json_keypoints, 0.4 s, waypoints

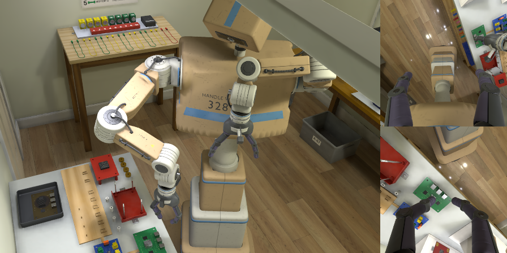R 336 -236 957, 0 0 -100, 41 91 0, 32, tips 0 -24 146, 0 24 147. L 284 -20 1233, 0 0 -100, 0 -100 0, 126, tips 0 75 146, 0 -74 147. Base. Camera 1227 -211 2095, -78 3 -62, 0 100 5
{"right": {"points": [335.9, -235.7, 1076.8, 325.6, -259.1, 956.7, 346.8, -211.9, 956.8], "thumb": [0.0, -24.2, 145.9], "index": [0.0, 24.1, 146.5]}, "left": {"points": [284.7, -20.5, 1352.6, 284.3, -93.3, 1232.4, 284.3, 52.8, 1232.7], "thumb": [0.0, 74.6, 146.0], "index": [0.0, -74.0, 146.6]}, "base": [0.0, 0.0, 0.000]}

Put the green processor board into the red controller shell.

{"right": {"points": [335.9, -235.7, 1076.8, 325.5, -259.1, 956.8, 346.7, -212.0, 956.9], "thumb": [0.0, -23.4, 145.9]}, "left": {"points": [284.3, -20.0, 1352.7, 284.1, -92.8, 1232.5, 284.2, 53.3, 1232.8]}, "base": [71.6, 51.2, -0.216]}
